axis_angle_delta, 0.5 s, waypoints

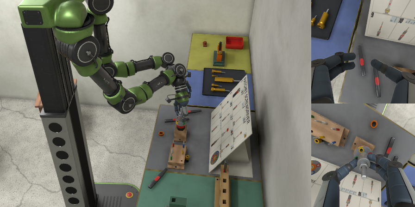R 474 84 1002, 0 0 -100, -43 90 0, 21, tips 0 -20 145, 12 18 146, -12 18 147. L 522 281 983, 58 0 -82, 0 -100 0, 32, tips 0 25 130, 12 -24 131, -12 -24 131. Base. Camera 424 -1361 2223, -4 78 -62, 100 4 -2

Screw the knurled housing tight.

right position: 0.0 -0.1 0.1; rotation: -0.19 -0.04 -0.98 1.4; gripper: 0.6; thumb: 0.0 0.6 -0.2; index: 0.0 -0.4 -0.2; middle: 0.0 -0.5 -0.2
left position: 0.0 0.0 0.0; rotation: 0.97 -0.18 -0.17 0.1; gripper: 3.2; thumb: 0.0 -0.1 0.0; index: 0.0 0.0 0.0; middle: 0.0 0.0 0.0
base: 0.0 0.0 0.0
